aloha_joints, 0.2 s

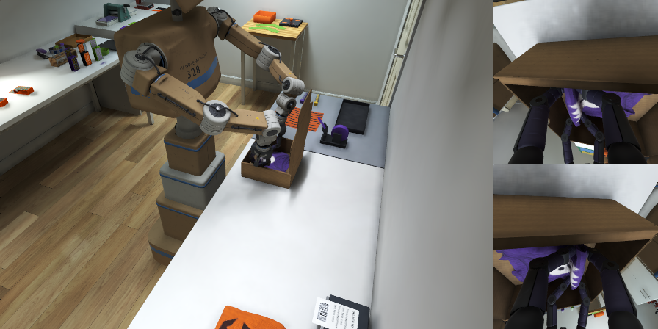R joints 63 2 -79 47 -75 -4 -54, 375 -52 39, -21 30 -93, -98 -6 20, 2, tips 0 -7 145, 0 12 150. L joints 63 5 -80 49 -75 -3 -53, 376 64 38, -21 -31 -93, 98 -6 -20, 2, tips 0 6 146, 0 -13 149. Torso joints 572. Base. Camera 734 -1075 947, -29 71 -64, 93 38 0
[1.107, 0.083, -1.404, 0.859, -1.301, -0.052, -0.927, 0.02, 0.000, 0.006, 0.146, 0.000, -0.013, 0.149, 1.102, 0.042, -1.378, 0.813, -1.314, -0.076, -0.940, 0.02, 0.000, -0.007, 0.145, 0.000, 0.012, 0.150, 0.572, 0.000, 0.000, 0.000]

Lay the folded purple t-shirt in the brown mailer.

[1.107, 0.082, -1.404, 0.857, -1.301, -0.051, -0.928, 0.00, 0.000, -0.019, 0.131, 0.000, 0.026, 0.124, 1.102, 0.039, -1.379, 0.807, -1.312, -0.074, -0.942, 0.00, 0.000, 0.017, 0.132, 0.000, -0.029, 0.123, 0.572, 0.000, 0.000, 0.000]
